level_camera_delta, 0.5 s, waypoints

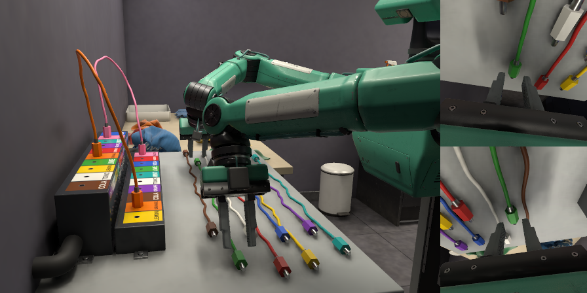R -69 293 1134, -8 88 47, -99 1 -17, 29. L 32 293 564, 8 88 -46, 99 0 17, 29. Base. Camera 335, 0 23 97, 100 0 0

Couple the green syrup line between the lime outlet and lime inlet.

R501523500 L500524498500499500500 B500500500
